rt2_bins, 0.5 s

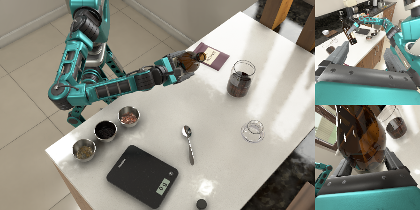R 450 -370 215, 71 65 -28, 40 -70 -60, 79. L 294 85 414, -10 -96 -28, -96 17 -24, 94. Camera 355 -1201 1109, -1 58 -81, 100 2 1

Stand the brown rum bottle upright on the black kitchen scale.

0 89 44 135 86 104 86 90 128 128 128 128 128 128 0
